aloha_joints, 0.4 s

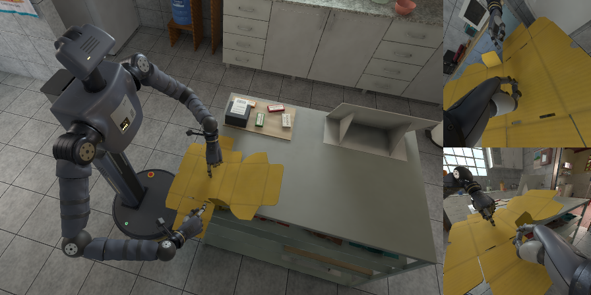R joints 12 50 -25 91 115 -56 -34, 454 -209 897, -25 65 -71, 79 56 24, 0, tips 33 78 95, 29 110 121, 6 40 64, -10 38 59, -22 37 54. L joints 28 27 -43 109 47 -75 -29, 468 59 888, 15 10 -98, -26 96 6, 0, tips 33 -78 95, 29 -110 121, 6 -40 64, -10 -38 59, -22 -37 55. Torso joints 760. Base. Camera 678 -565 2002, -15 54 -83, 96 27 1
[0.496, 0.474, -0.754, 1.897, 0.827, -1.302, -0.498, 0.00, 0.033, -0.078, 0.095, 0.029, -0.110, 0.121, 0.006, -0.040, 0.064, -0.010, -0.038, 0.059, -0.022, -0.037, 0.055, 0.207, 0.880, -0.434, 1.586, 2.006, -0.981, -0.595, 0.00, 0.033, 0.078, 0.095, 0.029, 0.110, 0.121, 0.006, 0.040, 0.064, -0.010, 0.038, 0.059, -0.022, 0.037, 0.054, 0.760, 0.000, 0.000, 0.000]

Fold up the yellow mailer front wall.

[0.509, 0.460, -0.792, 1.864, 0.784, -1.343, -0.493, 0.00, 0.033, -0.078, 0.095, 0.030, -0.093, 0.126, 0.006, -0.040, 0.064, -0.010, -0.038, 0.058, -0.022, -0.037, 0.055, -0.395, 0.859, -0.106, 1.971, 2.118, -0.658, -1.000, 0.00, 0.033, 0.079, 0.095, 0.029, 0.110, 0.121, 0.006, 0.040, 0.064, -0.010, 0.038, 0.059, -0.022, 0.037, 0.054, 0.759, 0.000, 0.000, 0.000]
